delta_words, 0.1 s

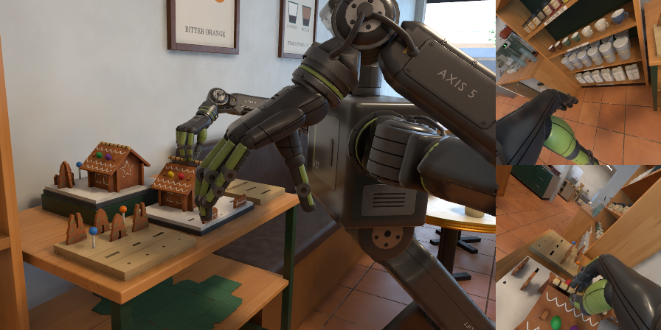R -164 267 1246, -13 97 -22, -50 -26 -82, 6, tips 15 34 125, 23 55 126, 6 56 126, -10 41 59, -22 41 53. L 15 151 467, 0 100 0, 99 0 13, 96, tips 15 12 123, 21 -106 124, 4 -106 125, -13 -107 122, -28 -104 102. Base. Camera 1236, 1 22 97, 100 -2 0

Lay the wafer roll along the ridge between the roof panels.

R down 2 near 1 cw 1 close 6t501508498i499497499m500497499r499500501l501500500 L right 0 tipaway 0 B500500500
